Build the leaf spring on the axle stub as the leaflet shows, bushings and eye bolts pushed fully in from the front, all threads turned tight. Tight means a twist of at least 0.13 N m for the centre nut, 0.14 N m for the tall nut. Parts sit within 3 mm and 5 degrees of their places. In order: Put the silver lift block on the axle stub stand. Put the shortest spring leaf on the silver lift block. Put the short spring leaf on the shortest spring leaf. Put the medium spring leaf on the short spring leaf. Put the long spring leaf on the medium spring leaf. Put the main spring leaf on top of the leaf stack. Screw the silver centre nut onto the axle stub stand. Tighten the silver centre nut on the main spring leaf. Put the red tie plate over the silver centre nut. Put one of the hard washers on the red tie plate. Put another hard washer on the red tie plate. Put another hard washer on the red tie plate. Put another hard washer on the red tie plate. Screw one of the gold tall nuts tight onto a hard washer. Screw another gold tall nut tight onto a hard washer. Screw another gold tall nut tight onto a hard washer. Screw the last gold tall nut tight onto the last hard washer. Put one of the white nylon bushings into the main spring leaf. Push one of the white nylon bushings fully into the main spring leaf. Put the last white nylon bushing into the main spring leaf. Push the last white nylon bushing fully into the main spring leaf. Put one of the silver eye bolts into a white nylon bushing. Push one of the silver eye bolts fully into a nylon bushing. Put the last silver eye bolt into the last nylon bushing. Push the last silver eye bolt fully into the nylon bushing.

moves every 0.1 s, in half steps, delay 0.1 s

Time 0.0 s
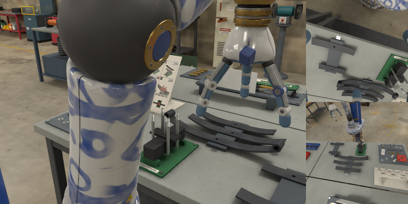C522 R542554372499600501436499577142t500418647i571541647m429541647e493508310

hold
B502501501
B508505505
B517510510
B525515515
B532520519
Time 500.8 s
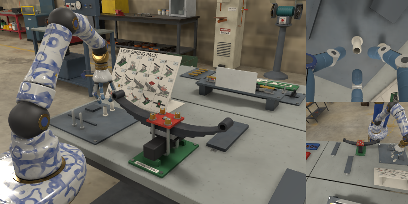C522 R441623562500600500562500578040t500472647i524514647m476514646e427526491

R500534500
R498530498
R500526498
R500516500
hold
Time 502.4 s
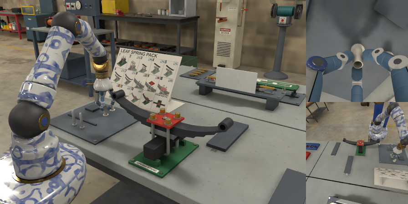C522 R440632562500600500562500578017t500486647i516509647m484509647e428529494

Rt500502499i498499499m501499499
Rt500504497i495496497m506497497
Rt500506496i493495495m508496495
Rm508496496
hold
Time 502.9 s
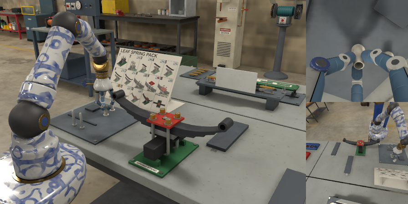C522 R440632562500600500562500578013t500489647i514508647m486508646e428529494

Rt500505498i493497497m507496497
hold
R500498500
R500488500
R502478498496500504500
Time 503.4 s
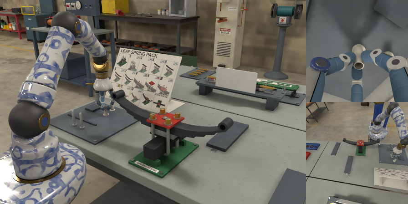C522 R440632562500600500562500578012t500489647i514508646m486508646e428529494

R504474496487500511500
R509476493480500516500
R517480488476500520500
R524486480472500521500
R529494473470500523500
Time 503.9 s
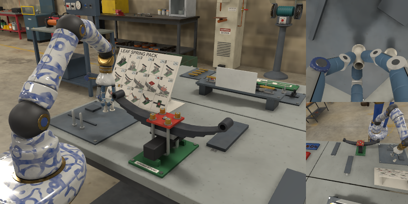C522 R442626560490599487561516577012t500489647i514508646m486508646e432533496

R533500467469500525500
R534502465471500525500
R533504467471500523500
R529510471470500521500
R522516478472500521500
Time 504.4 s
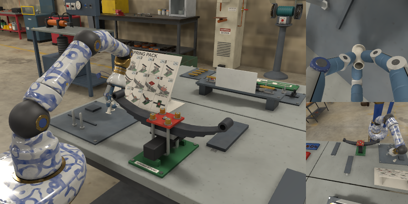C522 R450625552470588463554548569012t500489647i513508646m486508646e443547503

R515522487476500518500
R507526493483500512500
R500526496491500507500m508497496
R498524498
R500524500
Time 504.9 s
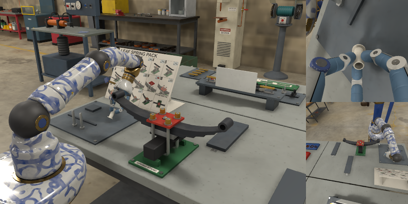C522 R453630548459575448546566559012t500489647i514508646m486508646e448566508

R500524500
R500524500
R498526498t500504498i495498498m505498498
R498520500t500502499i498499499m502499499
Rt500501499i501500500m499500500
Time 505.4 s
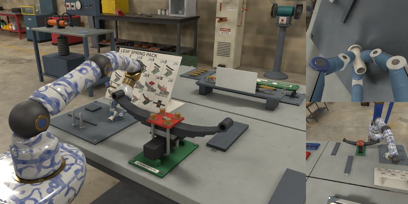C522 R454635548458574448546567559013t500488647i514507646m487509646e448569509

Rt500500499i501501500m499500500
Rt500500499i502501500m498500500
Rt500499500i502501500m498501500
Rt500494500i505503500m495502500
Rt500487500i508505500m492504500
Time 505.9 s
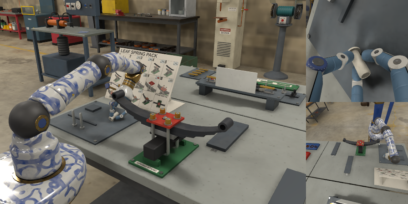C522 R453636548458574448546567559018t500486646i515509646m484510646e448570509

Rt500486499i505503500
Rt500493500m497502500
Rt500499500m500500501
Rt500502500m501499500
Rt500502500m501499500
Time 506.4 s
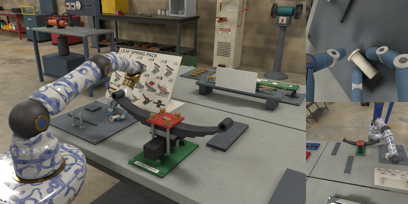C522 R453637548458575448546567559036t500473646i521512646m477513646e448569509

R500498500
hold
R500492500507500493500
R500488500515500487500
R498480496524500480500
R498480496529500477500
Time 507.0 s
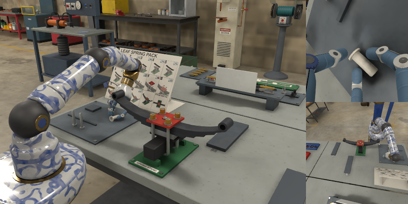C522 R453635548463580454550559563034t500475646i521512646m478513646e447562508

R497478494531500475500
R495480493531500475500
R493482491530500477500
R491484489530500477500
R491486487531500475500
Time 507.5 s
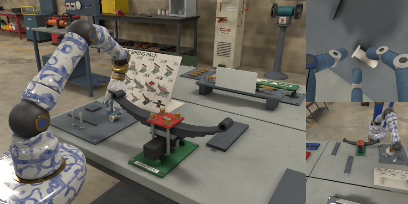C522 R452631547482596478560528575034t500475646i521512646m478513646e440536495

R489488487529500477500
R489490489524500480500
R493492491518500486500
R497496494511500493500
hold
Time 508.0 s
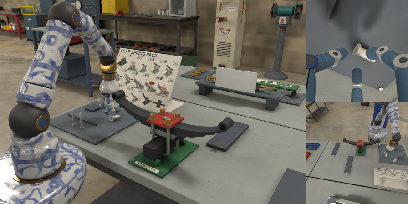C522 R450629545500600499562501578034t500475646i521512646m478513646e431521483

hold
hold
R505514509500504500500
R513528515500508498500
R511534513
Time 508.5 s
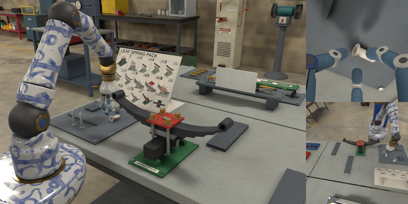C522 R451631546500600500564500577034t500475646i521512646m478513646e431521483

R504530504
R502526500500502500500
R500526498
R500516500500500500500
R500506500
